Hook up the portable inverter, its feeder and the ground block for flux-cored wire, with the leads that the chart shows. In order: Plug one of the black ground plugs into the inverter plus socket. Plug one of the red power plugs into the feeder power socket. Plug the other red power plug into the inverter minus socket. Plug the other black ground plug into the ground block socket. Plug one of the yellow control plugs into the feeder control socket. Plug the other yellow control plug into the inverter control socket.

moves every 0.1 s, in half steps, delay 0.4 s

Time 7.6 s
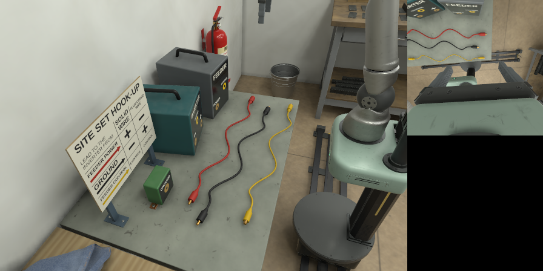C543 R555604525500600500536500593110e626563473

hold
B500505500
B500516500
B500531500
B500544500
B500553500
B500556499
B500553499
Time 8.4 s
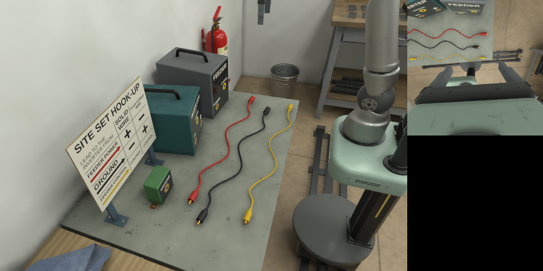C543 R553604521500600500536500593110e625563470

B500545500
B500533500
B500518500
hold
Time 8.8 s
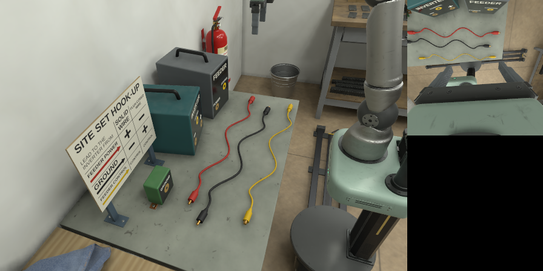C543 R545604499500600500536500593110e618563450

hold
hold
hold
hold
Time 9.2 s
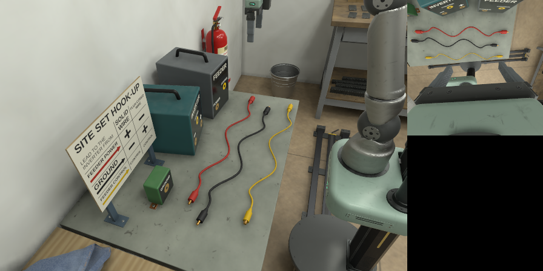C543 R540604487500600500536500593110e612563435

hold
R500502500
R500510500e500510500
R500522500e500524500
R500534500e500536500
R500544500e500540500
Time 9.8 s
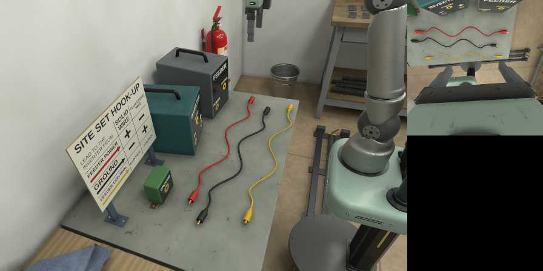C543 R541604488500600500536500593110e612563435

R500550500e502540499
R500548500e502540499
R500542500e500540500
R500540500e500540500
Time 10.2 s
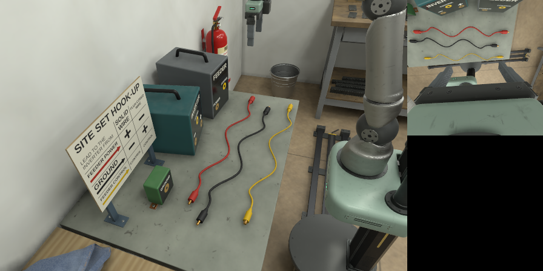C543 R541609488500600500536500593110e612567435

R500538500e500540500
R500538500e500540500
R500538500e500540500
R500538500e500540500
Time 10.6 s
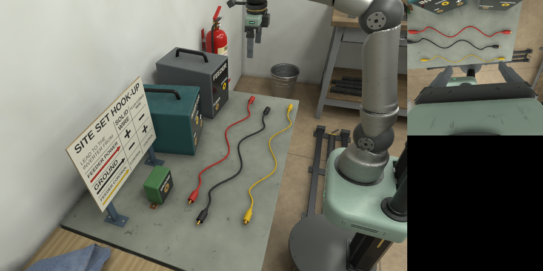C543 R541620488500600500536500593110e612576435

R500542500e500540500
R500540500e500540500
R500538500e500540500
R500538500e500540500
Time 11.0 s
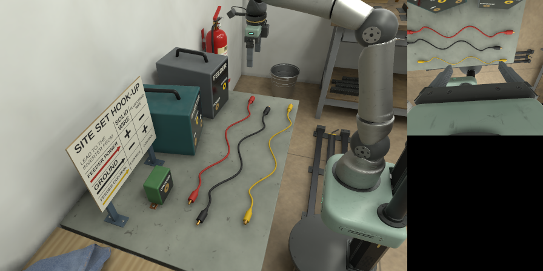C543 R541629488500600500536500593110e612585435

R500538500e500540500
R500530500e498540501
R500520500e498532501
hold
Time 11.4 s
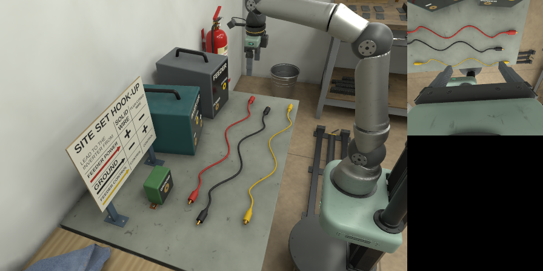C543 R541637488500600500536500593110e612594435

hold
hold
hold
hold
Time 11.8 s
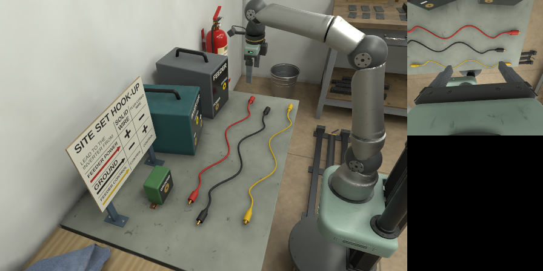C543 R541644488500600500536500593110e612603435

R505516507501504502460
R511532515501510502460
R514540518502522506460
R515546520506534508472
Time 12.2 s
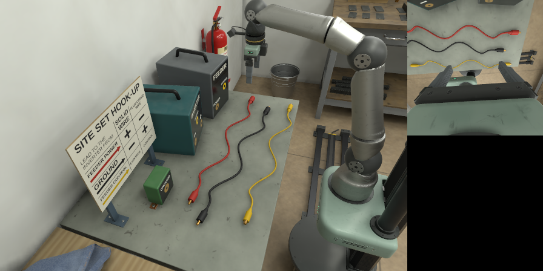C543 R541644488500600500536500593110e612603435

R516550524506542510500
R516552528509548511500
R518554527511552511500
R520554527511552511500
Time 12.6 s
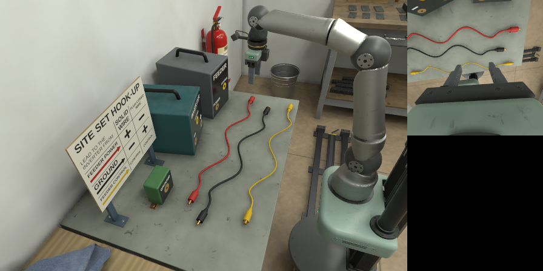C543 R543651491497600501548500588049e614602434

R520556528512552508500
R522556528512552508500
R520554527514552507500
R522554528515552505500
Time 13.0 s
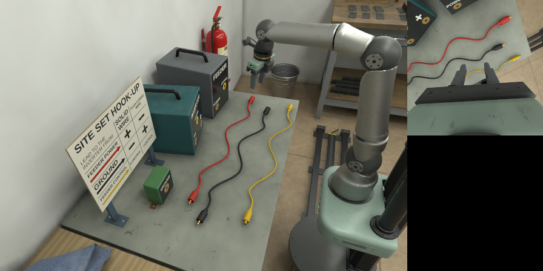C543 R547663497491599511577500564042e619601430

R522554528514552503500
R525554529513552501500
R524554527515552500500
R524556527515552500500
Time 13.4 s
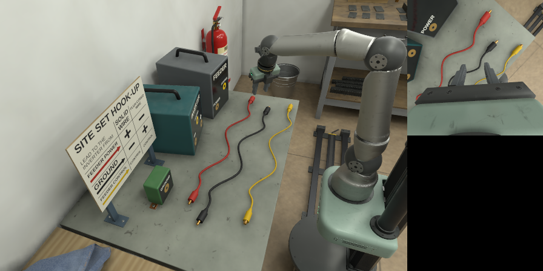C543 R552676503493597524596500529042e621601429

R525556524514552498500
R523554525514550497500
R520552522511542495500
R518552523509532496500
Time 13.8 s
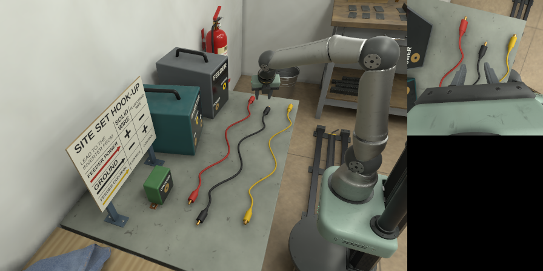C543 R557688509504594535599500489042e618601431

R511542517506516498500
R507530512
R505518507500502500500
R503508501
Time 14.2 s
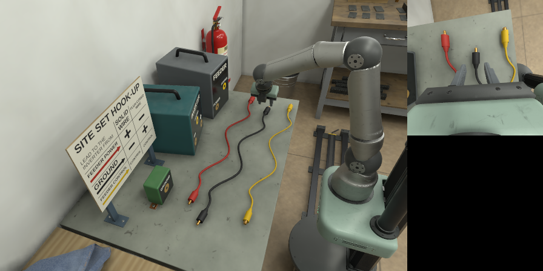C543 R562700515520590539590500455042e610604437

R500502500
hold
hold
hold
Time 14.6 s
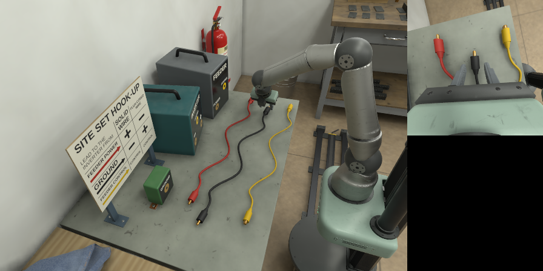C543 R563706517522589540587500451042e606605441

R501508502
R502518506
R504526509
R505532511
R506528510
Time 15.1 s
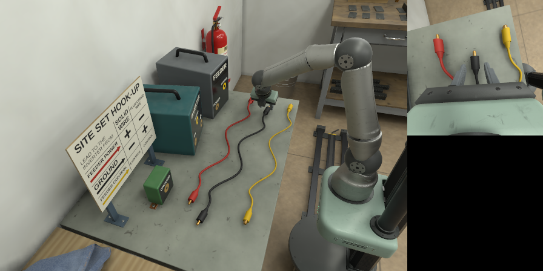C543 R563706517522589540587500451042e605606441

R504520509
R502512506
R501508502
hold
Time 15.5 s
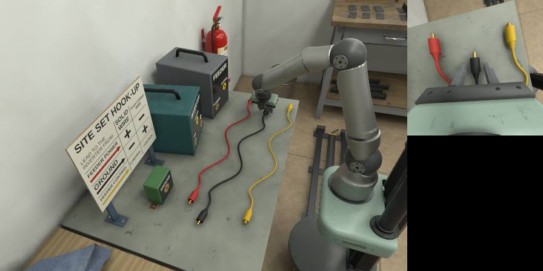C543 R564713519522589540587500451042e603607443

hold
R500500500500502500460
R500500500500502500460
R500500500500500500460
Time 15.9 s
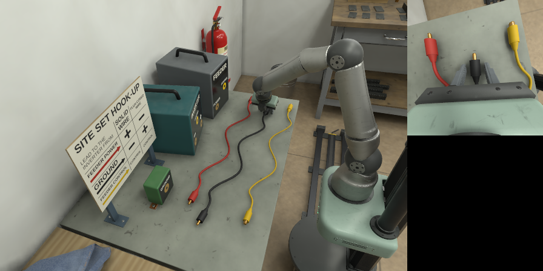C543 R565715520522589540587500451042e602608445

R500500500500500500490
R500500500500500500490
R500500500500500500490
hold
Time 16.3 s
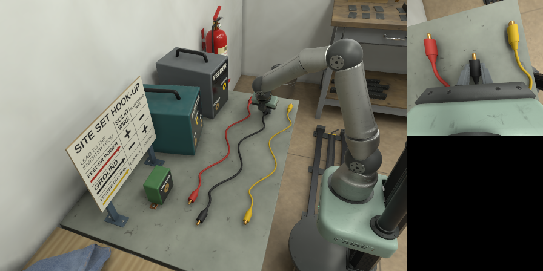C543 R565715520523589540587500450023e601608445

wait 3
R497482499500498500500
R494464496500496500500
R486450493500484500500
R478446489500472500500
R467452483500460500500
R455464475500452500500
R447476472500450500500
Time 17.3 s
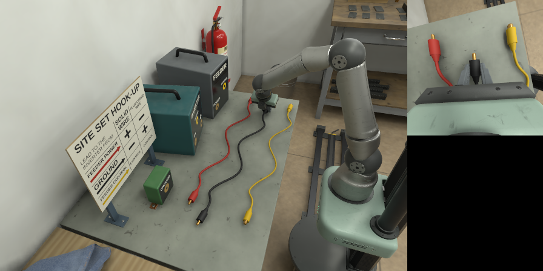C543 R564711520522589540588500452023e603607443

R444484469500448500500
R443490467500448500500
R443494465498448501500
R442496463498448501500
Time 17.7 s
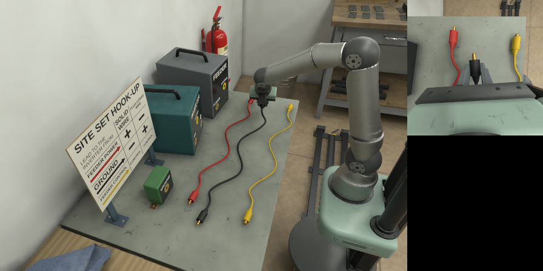C543 R559702517512589544597500474023e610604437

R442498463500450500500
R442498463500450500500
R443500465498448501500
R444500464498448501500
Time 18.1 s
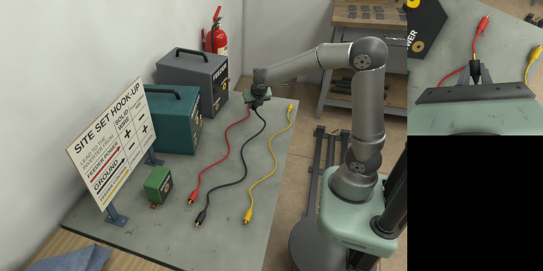C543 R544698509492589545598500519023e612603434

R444502463501448502500
R444504463501448502500
R444506464500448500500e491508532
R443508467500448500500
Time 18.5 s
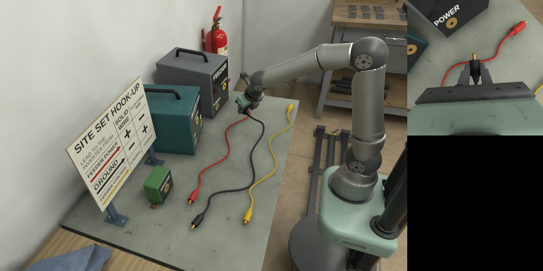C543 R532698501475589538583500555023e612603434

R445512471500450500500
R445520482500456500500
R448528495498464501500
R453524502498478501500
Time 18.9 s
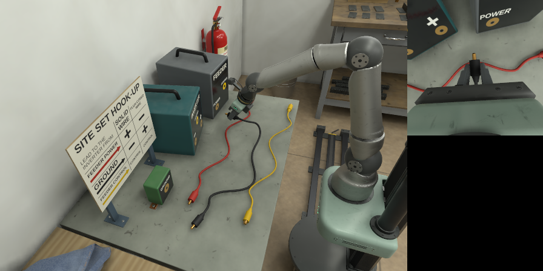C543 R519699493462589525555500583023e611604439

R457516505500490500500
R467508505
R478502505
R486498503
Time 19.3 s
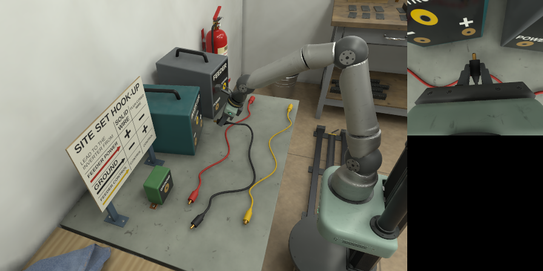C543 R507703489456589511524500597023e605608450

R493500503
R496500502
hold
hold
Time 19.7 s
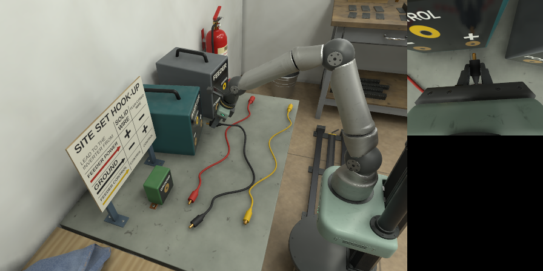C543 R499706490455589509520500598023e600612454

R500500500
hold
hold
R494500500
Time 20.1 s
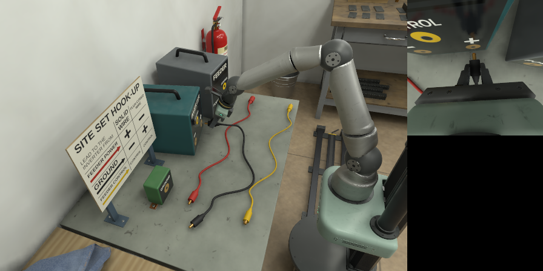C543 R498706490455589509520500598023e599612455

R486500502501498502500
R484500502
R488498503
R491500504502500499500
R491500504506500498500
R488500503514500497500
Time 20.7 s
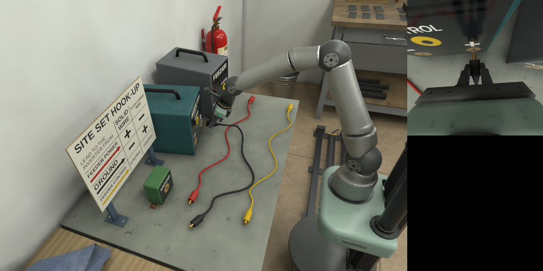C543 R496706490455589509519500598023e598613455

R486500502520500496500
R487500505524500496500
R487500505523500497500
R491500504514500498500
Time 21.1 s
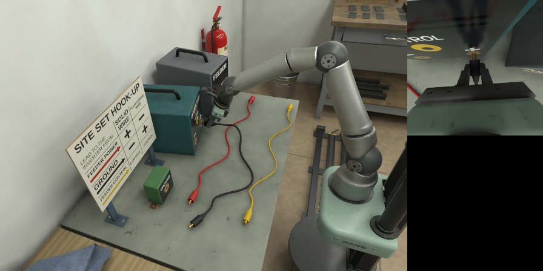C543 R494706491456589512519497598023e596614455

hold
hold
R486500503
R478500505
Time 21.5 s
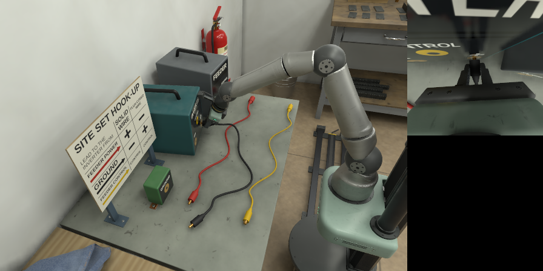C543 R492706492458587526519480596023e591613448

R474500506
R474500506501500502500
hold
hold
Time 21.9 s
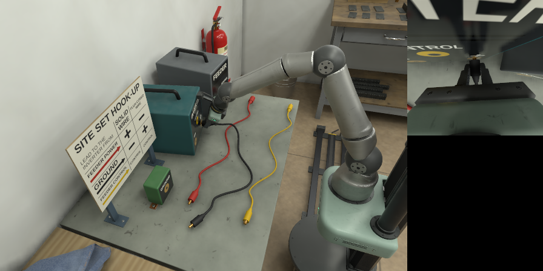C543 R491706492459587527519479596023e590613447

R484502504
R494502502
R501500502
R503500501
R504500500
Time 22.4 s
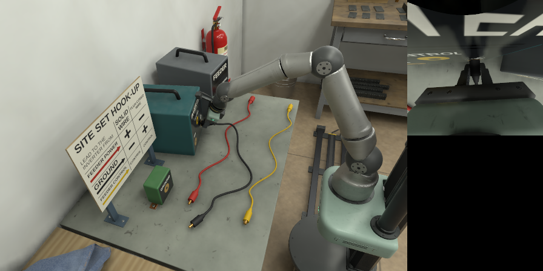C543 R490705492460588527519479596023e589614448

hold
hold
R504500500500500500519
hold
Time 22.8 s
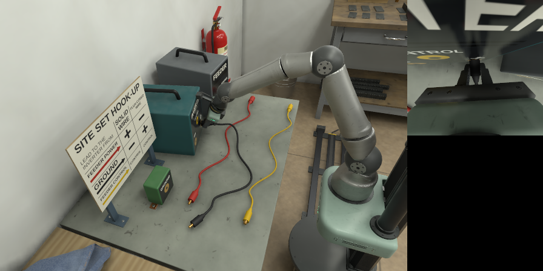C543 R490706492458587527519479596023e590613447

hold
hold
hold
hold
